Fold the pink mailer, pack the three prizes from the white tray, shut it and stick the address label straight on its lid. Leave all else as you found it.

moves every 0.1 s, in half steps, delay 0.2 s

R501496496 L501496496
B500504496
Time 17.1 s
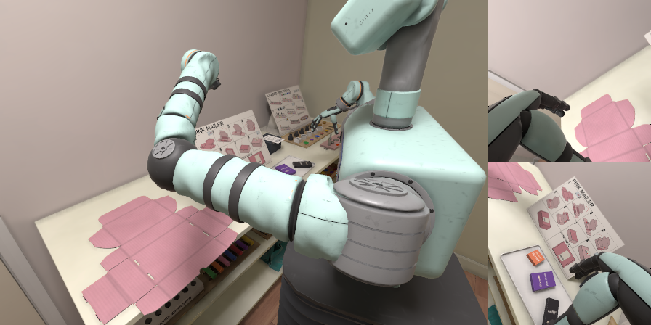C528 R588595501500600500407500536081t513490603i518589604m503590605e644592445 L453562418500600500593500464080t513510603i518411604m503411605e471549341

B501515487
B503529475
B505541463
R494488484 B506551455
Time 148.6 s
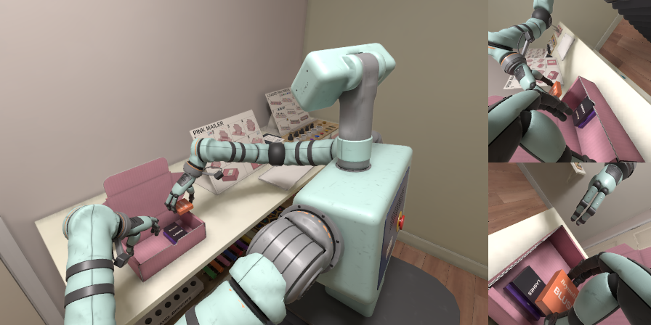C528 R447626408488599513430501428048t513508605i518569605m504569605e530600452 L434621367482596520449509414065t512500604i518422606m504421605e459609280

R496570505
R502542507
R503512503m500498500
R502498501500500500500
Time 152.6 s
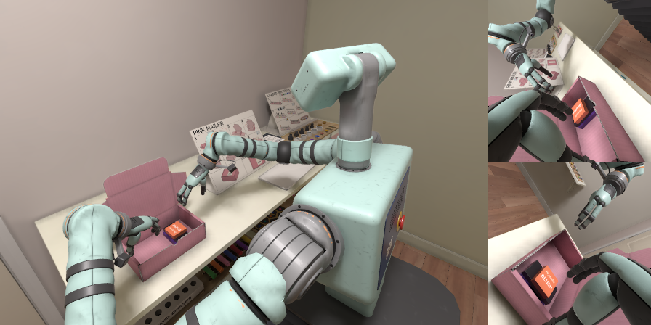C528 R460622419481598511434495425067t513499605i518579606m503580605e540603463 L434621367482596521449509414067t512501604i518421606m504421605e459609280

R587480578498496506500e596508549
R587480578498496506500e598506542
R589480579498496506500e600500536
R589480579498496506500e602496528
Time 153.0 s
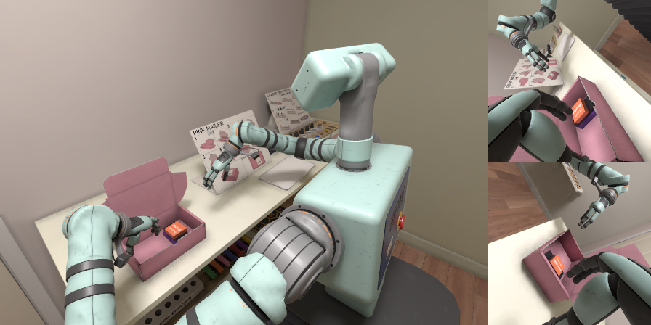C528 R478617435475596509437491423067t513499605i518579606m503580605e561604477 L434621367482596521449509414067t512501604i518421606m504421605e459609280

R587480580498496506500e603492520
R587480580498496506500e603488512
R587480578500496506500e601488505
R579482571500496506500
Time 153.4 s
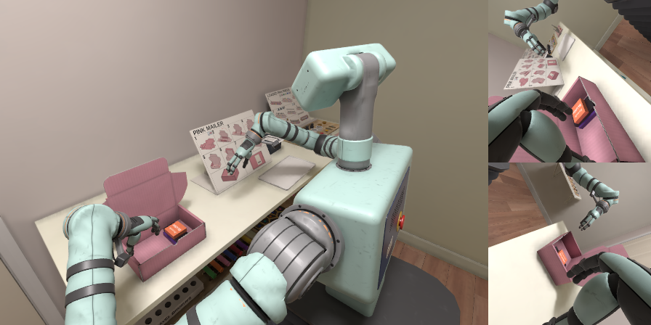C528 R494613450470595507439487422067t513499605i518579606m503580605e584604483 L434621367482596521449509414067t512501604i518421606m504421605e459609280

R566486559
R542490540499498502500
R520494518
hold
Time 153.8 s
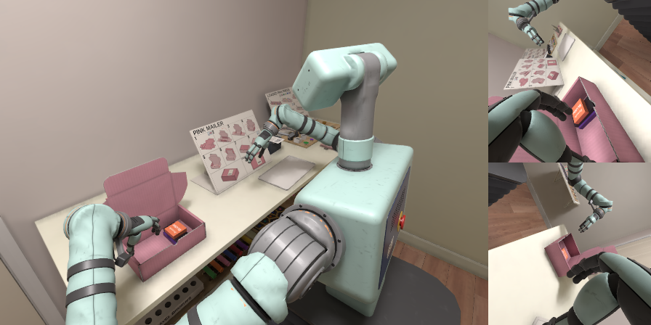C528 R512609466465594506442484420067t513499605i518579606m503580605e603601483 L434621367482596521449509414067t512501604i518421606m504421605e459609280

hold
hold
R502498499
hold
R501500496 L504496499
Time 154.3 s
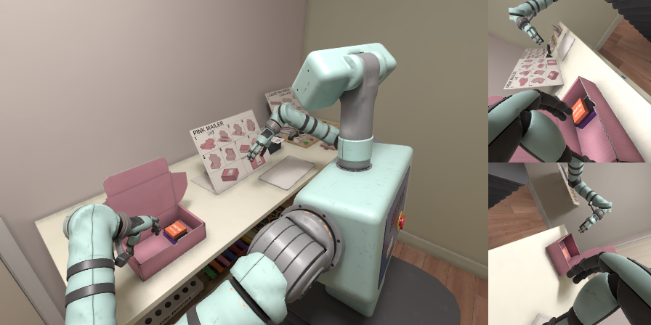C528 R513609468465594506443483420067t513499605i518579606m503580605e606600483 L434621367482596520449509414067t512501604i518421606m504421605e459609280

hold
hold
hold
B501503500
B502512498
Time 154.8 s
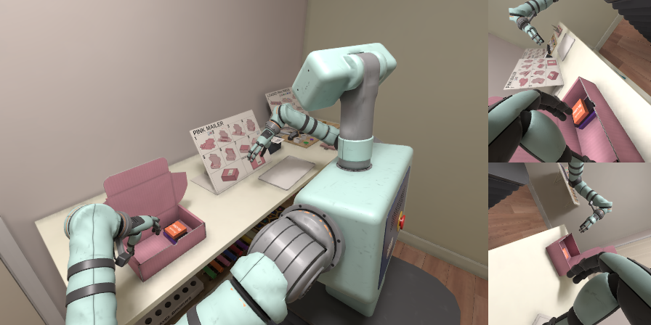C528 R513609467465594506443483420067t513499605i518579606m503580605e606600483 L434621367482596520449509414067t512501604i518421606m504421605e459609280

L499498498 B504524496
B506537495
B508547493
B509555492
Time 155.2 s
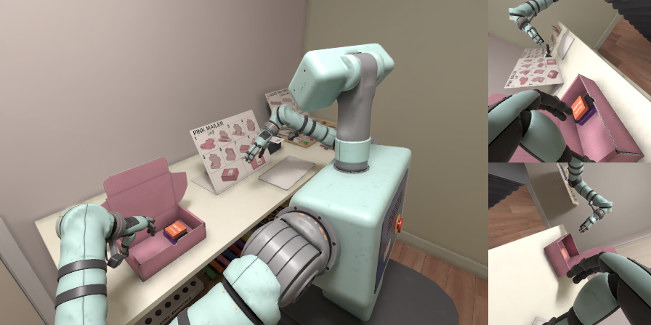C528 R511610466465593505442483420067t513499605i518579606m503580605e602600479 L432620365481596520449508415067t512501604i518421606m504421605e455609278

B510559491
B510561491
B510559492
B510555492
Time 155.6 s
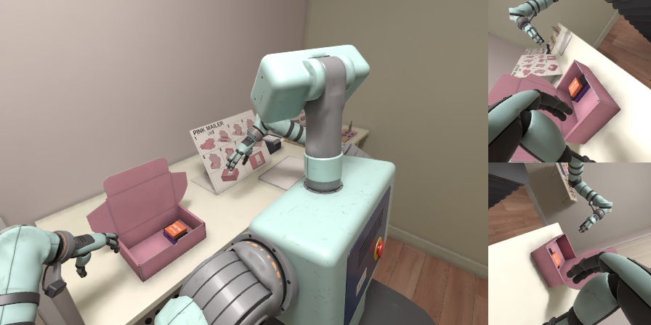C528 R492609448465594507440483422067t513499605i518579606m503580605e587600463 L410621350483596521446509416067t512501604i518421606m504421605e435609265

B509548493
B507539494
B504527496
B502515498
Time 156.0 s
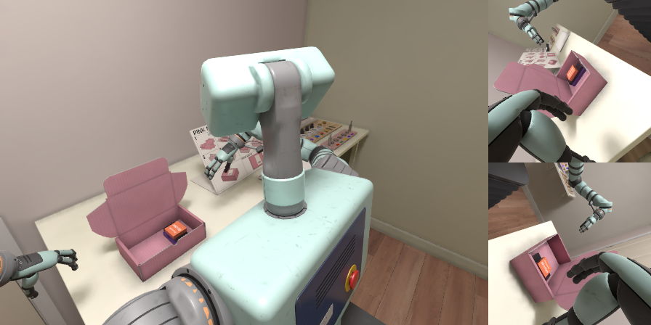C528 R476609434466594508438484423067t513499605i518579606m503580605e572600447 L392622338483596522445509417067t512501604i518421606m504421605e414609252

hold
R509498505
hold
hold
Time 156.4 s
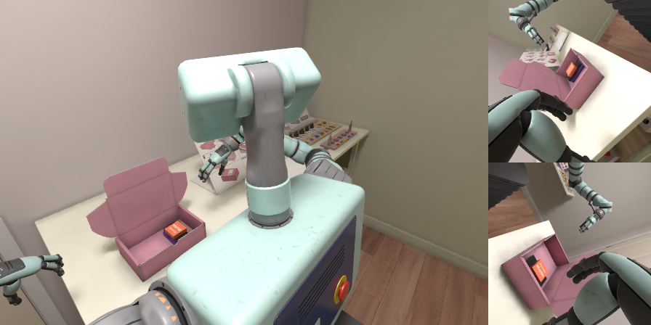C528 R473609431465594508438483423067t513499605i518579606m503580605e567600441 L388621336483596522444509418067t512501604i518421606m504421605e407609248

hold
hold
hold
hold
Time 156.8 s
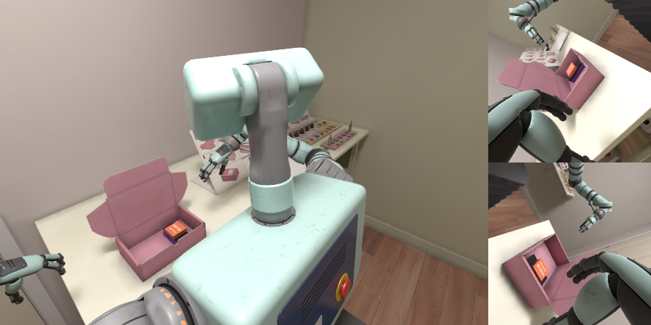C528 R473609432465594508438483423067t513499605i518579606m503580605e567600441 L388621336483596522444509418067t512501604i518421606m504421605e408609248

L514480531506508502500
R496496499 L524464566510518501500
R470486497500492506500 L530454588515526500500
R440474497500482513500 L535448600518528501500
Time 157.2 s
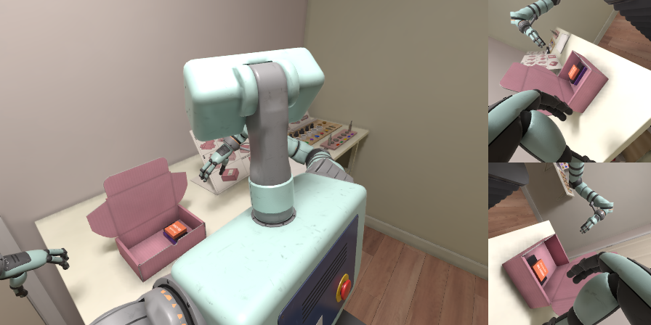C528 R473609431465594508438483424067t513499605i518579606m503580605e567600441 L390619341484595525440511420067t512501604i518421606m504421605e407609250

R417464498502476515500 L536444605518530501500e473504611
R403462496501472517500 L536444605518530501500
R400474499500462515500 L531450605518534501500
R408494506502456509500 L525462605516540501500
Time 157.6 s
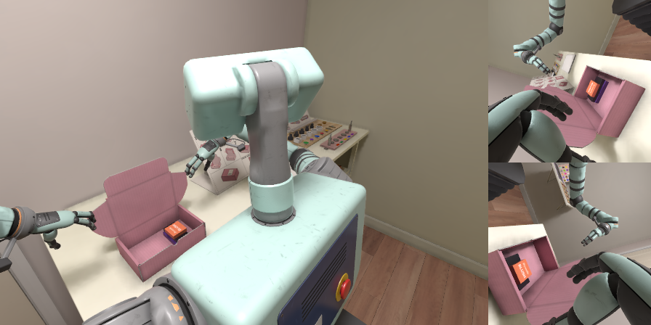C528 R458604431457590502451479415067t513499605i518579606m503580605e553601443 L397608363490592539425519437067t512501604i518421606m504421605e399608270

R441522503503468505500 L509492588511540499500
R474544496 L498522564504532499500
R497536489499518502500 L504534535502506501500
R505516483500544500500 L514532510501478502500
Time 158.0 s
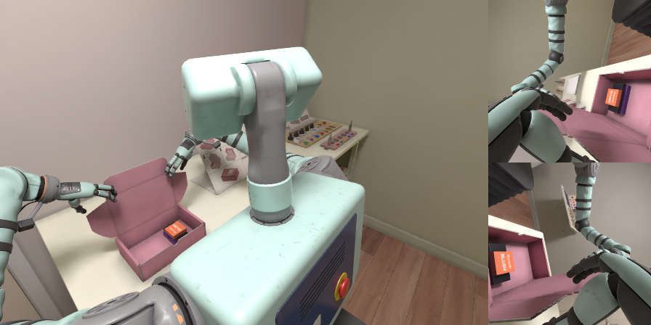C528 R441606431453588490475477406067t513499605i518579606m503580605e530600442 L400604384503588548411524462067t512501604i518421606m504421605e398605295

R511502478502556501500 L521518494501456502500e514548467
R512496474501558502500e545526497 L522504488502442501500e512542460
R506498473499556502500 L526500491500438500500t501500500e511530464
R500498471500556500500t502501500 L528500498500438500500e509520478
